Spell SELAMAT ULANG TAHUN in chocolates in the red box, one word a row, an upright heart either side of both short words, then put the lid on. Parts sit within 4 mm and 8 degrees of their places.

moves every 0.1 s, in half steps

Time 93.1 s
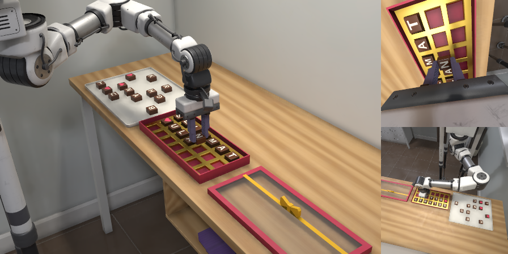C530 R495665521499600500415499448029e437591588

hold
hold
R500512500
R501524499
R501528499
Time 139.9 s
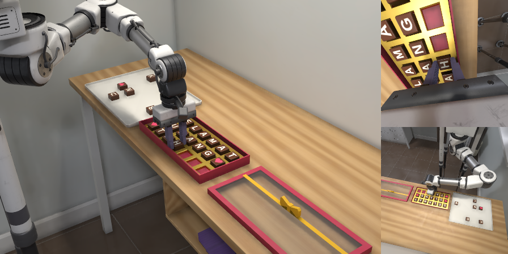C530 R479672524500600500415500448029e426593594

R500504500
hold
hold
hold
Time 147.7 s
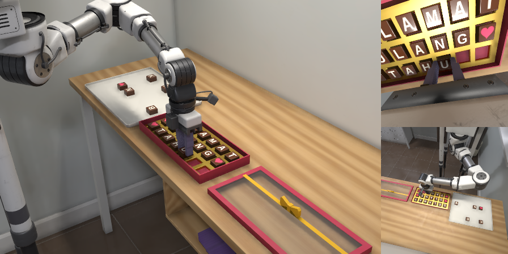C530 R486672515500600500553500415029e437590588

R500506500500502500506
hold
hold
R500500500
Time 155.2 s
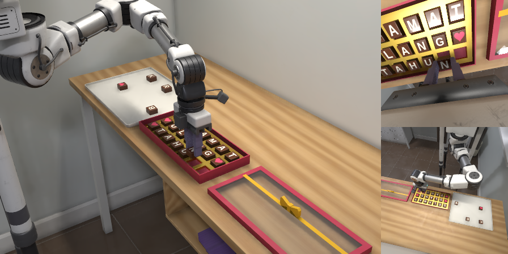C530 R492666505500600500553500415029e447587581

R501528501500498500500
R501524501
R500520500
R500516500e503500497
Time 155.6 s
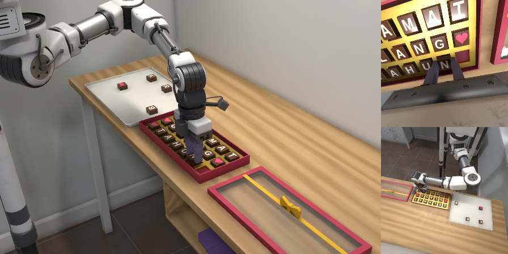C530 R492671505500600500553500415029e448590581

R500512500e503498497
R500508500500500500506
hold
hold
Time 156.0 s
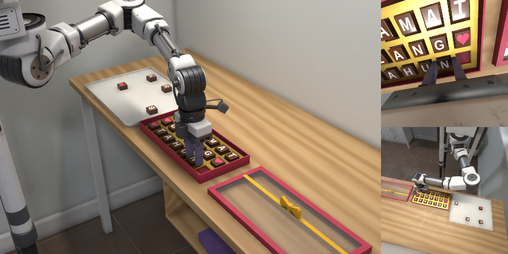C530 R492672505500600500553500415035e448590580

hold
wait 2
R500480500
R499462504
R487452523
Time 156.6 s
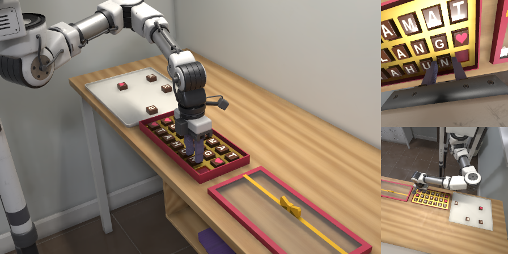C530 R492669506500600500553500415035e447589581

R474460547500500500507
R459470579e415476550
R449480602500502500500e388480558
R439490618e367484558
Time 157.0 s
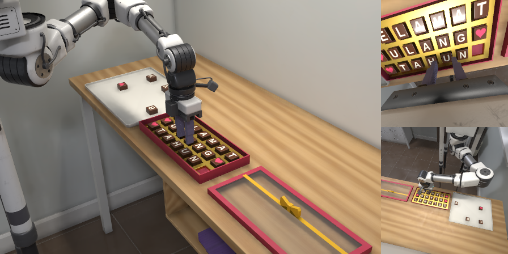C530 R484662520500600500553500415038e431584590

R436498625e355490550
R436500628501502501500e353492537
R436500628e351494525
R434500627500502500500e353496510
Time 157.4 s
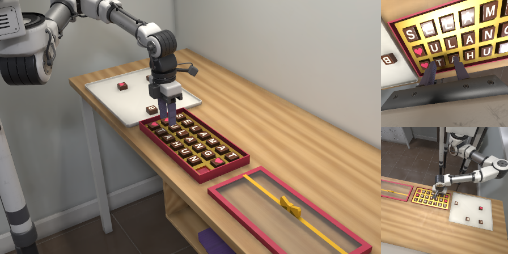C530 R471662545500600500551500414042e401583598

R433500628500502500500e358498499
R433500628e371500488
R434502627501502501500e382500482
R434502627e395498476
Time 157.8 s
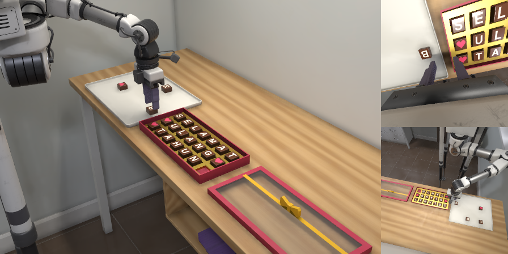C530 R458662571500600499550499414042e374583597

R434500627501502501500e408500474
R433500628501502501500e419504473
R434500629503502500500e432506474
R434502629503502500500e445508477
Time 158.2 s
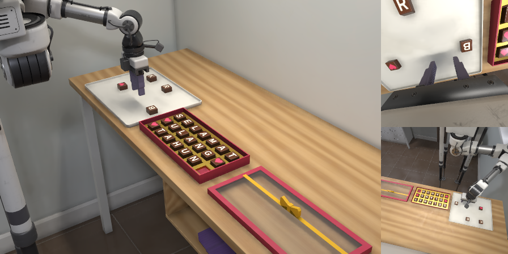C530 R444662596500600499549500413042e357583591

R434504627e459512482
R437510621501502501500e473516489
R441514613e480518493
R452518592501502501500e493518499
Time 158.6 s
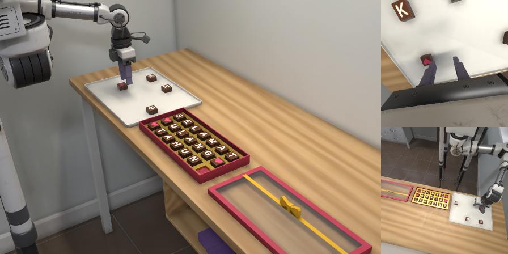C530 R431664621500600500548500412042e350587589

R464520567e499514501
R482514535
R496506513501502499500
hold
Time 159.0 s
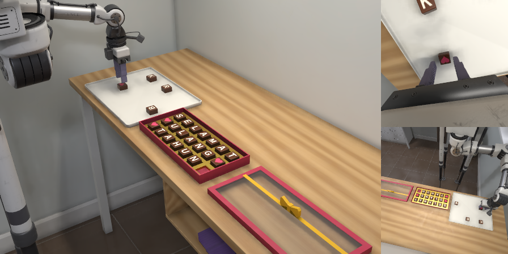C530 R427666630500600500547500412042e349589589

hold
R500498500
hold
hold
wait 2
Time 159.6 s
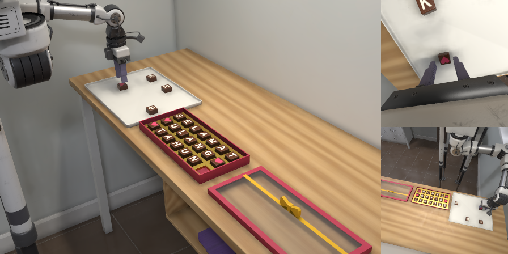C530 R427666630500600500547500412042e349589589

R499512499
R499526499
R499532499
R500528500500500500485
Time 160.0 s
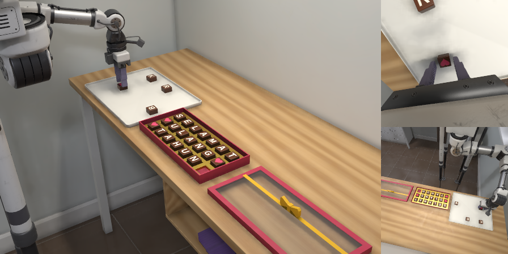C530 R426671630500600500547500412042e349591589

R501518501
R501510501
hold
hold
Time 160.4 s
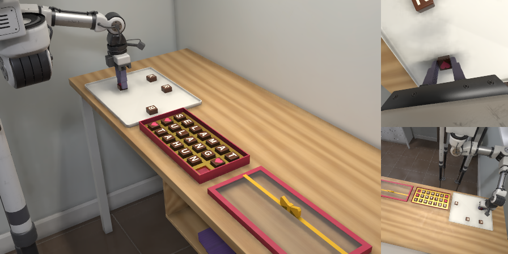C530 R427673630500600500547500412030e349593589

hold
hold
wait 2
R500480500
R501460496500502500500
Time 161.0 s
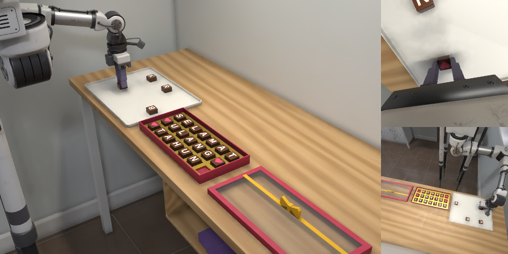C530 R427670630500600500547500412029e349592589

R512450478500514500500e497470494
R523458454500530500500e501466496
R541468424500550500500
R554478401500564500500
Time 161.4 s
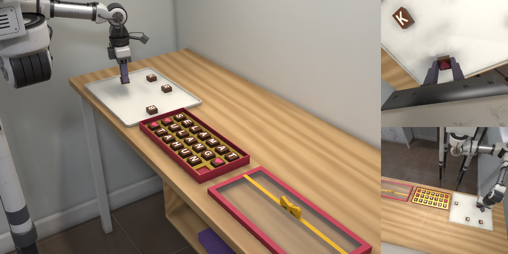C530 R432662619500600500523500403029e349586588

R562488384499574501500e525490511
R565496378499580501500e538494518
R566500376500582500500e548498522
R566502376500582500500e555504525
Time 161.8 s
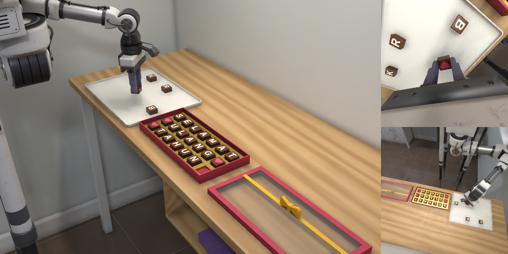C530 R445662594500600500468500405029e356585591

R564500375500580500500e569504528
R566500373500580500500e581506530
R566500376499580499500e598504526
R566500376497582500500e607504524
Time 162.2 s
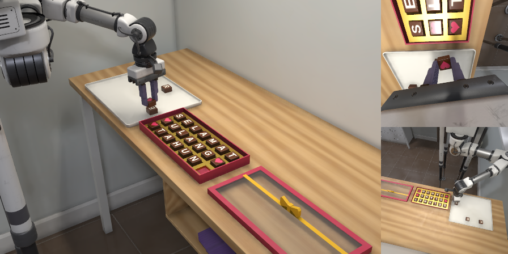C530 R459662569500600500422500438029e372586597

R564500375499582501500e620504519
R564500375500580500500e629508512
R566500376500580500500e639508501
R566500376499580499500e641512490
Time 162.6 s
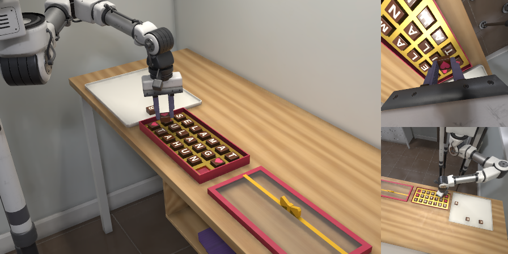C530 R472662544499600501400499490029e399587599

R566500376499582499500e646512476
R564500375499580499500e643510464
R566500376500580500500e645514450
R563504376500580500500e638516439
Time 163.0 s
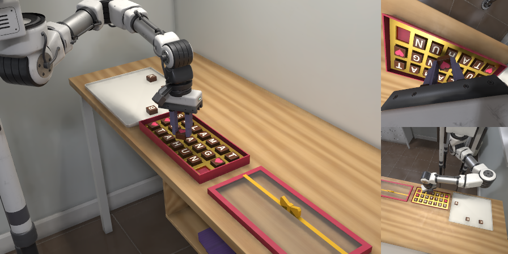C530 R485662519499600500411499546029e429589592

R562506381499578499500e627512428
R558510388499572499500
R548512411499558499500
R535512434499542499500
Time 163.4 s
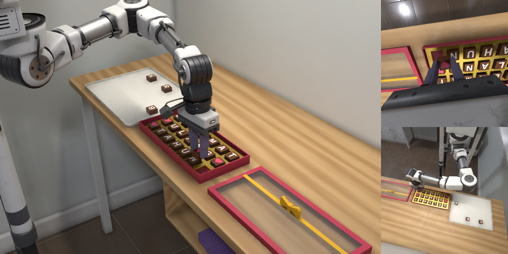C530 R496664498499600500441499581029e452593578

R518508468500524497500
R507504490
R500500500
hold
hold
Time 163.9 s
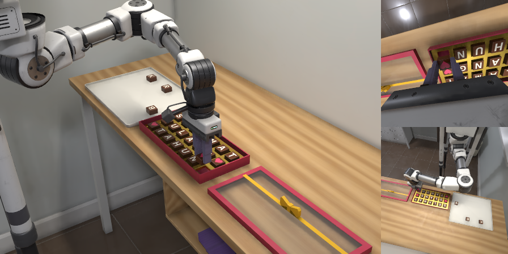C530 R497665496500600500447500585029e455594574

R499512499
R497524497e505508494
R498530496e504510498
R501526499e504506496
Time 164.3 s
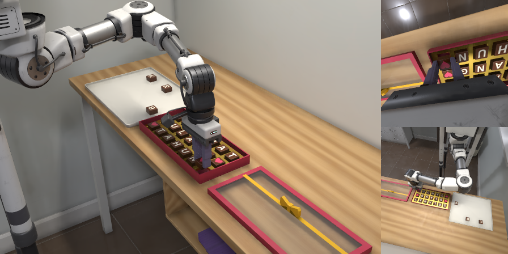C530 R497668495500600500447500585029e456595574

R500520500e503510497
R499516501e500512500
R500508500e501506499
R500510500500500500506
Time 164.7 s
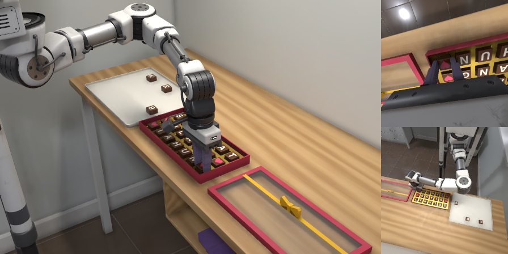C530 R497672495500600500447500585029e456597574

R500506500
hold
hold
hold
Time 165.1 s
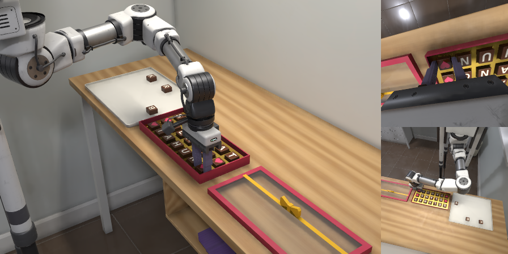C530 R497673495500600500447500585035e456598574

hold
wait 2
R500480500
R503460497500498500500
R515452486500486500500
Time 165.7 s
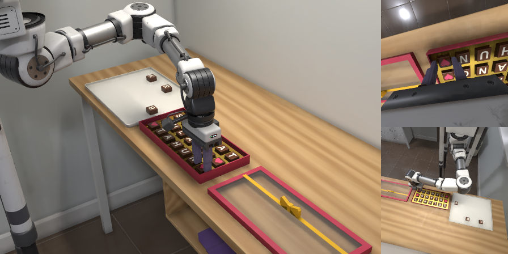C530 R497669495500600500447500585035e456596574

R530458473500472500500e524480473
R550464454499454501500e541480451
R565466440499438501500e553482432
R574474430500428500500e558490421
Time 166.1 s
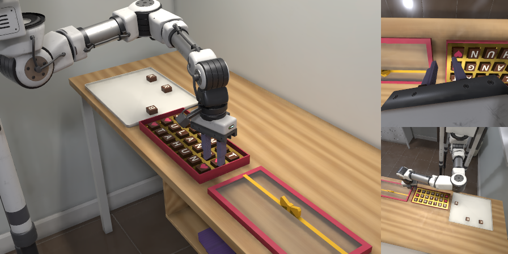C530 R506661487500600500424500565035e463592565

R578484425500424500500e557498416
R580494424500422500500e553502411
R581500425500422500500e548506408
R581500425500422500500e543502401
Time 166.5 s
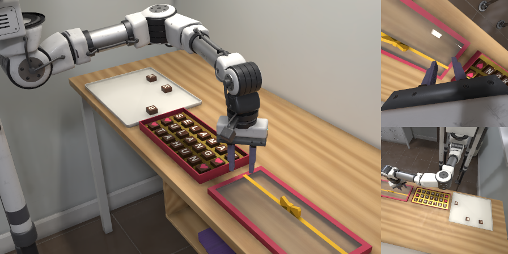C530 R522659472499600500401499517035e474592547

R581500425499422499500
R578500428500424497500
R573502434501430499500
R560504446500444500500e515508414
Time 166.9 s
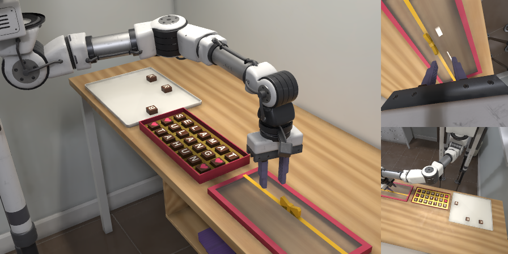C530 R538658457499600500406500465035e481594526

R543502461499460499500e509502436
R525502482500478497500
hold
R501500501
